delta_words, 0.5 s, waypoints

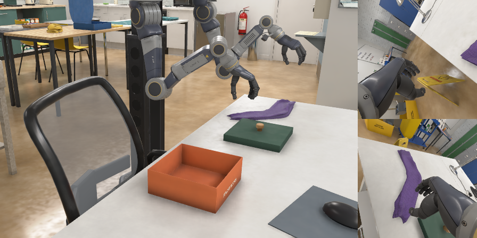R 269 411 1430, 2 100 0, 98 -2 19, 50, tips 15 14 125, 21 79 125, 4 80 125, -13 80 122, -28 82 109. L 567 331 1763, 29 94 16, -79 14 59, 46, tips 15 -17 124, 21 -77 126, 4 -77 125, -13 -78 122, -28 -80 109. Base. Camera 504, 1 34 94, 100 -2 0

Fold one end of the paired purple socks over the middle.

R left 1 down 75 near 1 tipaway 0 open 1t501501500i500500500m500500500r500500500l500500500 L right 0 close 1t500501500i500500500m500500500r500500500l500500500 B500500500
